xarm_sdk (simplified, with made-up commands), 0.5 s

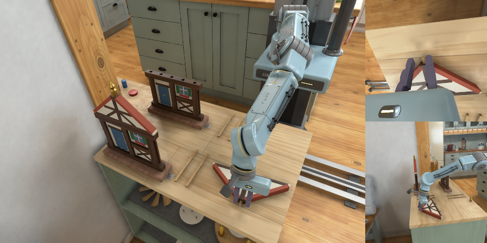R 833 86 37, 33 4 -94, 12 -99 0, 24. Base. Camera 1226 211 716, -60 -44 -67, -52 85 -9
arm.set_servo_cartesian([833.2, 86.2, 36.8, -179.9, -19.7, 7.0])
arm.set_gripper_position(283)
base.move(0.0, 0.0, 0.0)

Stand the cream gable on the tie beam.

arm.set_servo_cartesian([833.2, 86.9, 13.6, -179.9, -19.8, 7.0])
